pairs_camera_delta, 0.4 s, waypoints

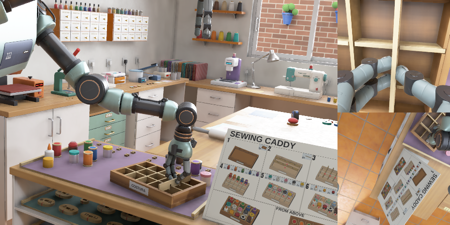R 95 -217 1139, -8 97 21, -1 -21 98, 126, tips 0 -75 146, 12 74 147, -12 74 147. L 24 227 1448, -15 95 28, 74 30 -61, 0, tips 0 9 144, 12 -8 146, -12 -8 146. Base. Camera 1436, 7 -97 -21

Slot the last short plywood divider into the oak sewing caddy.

R: position x=+0 y=+0 z=+0 rotation rx=+0.0 ry=+0.0 rz=-0.1 | L: position x=+0 y=+10 z=+2 thumb thumb_x=+0 thumb_y=-19 thumb_z=-10 index index_x=+0 index_y=+14 index_z=-7 middle middle_x=+0 middle_y=+14 middle_z=-7 | base forward=+0 left=+0 turn_left=+0.0
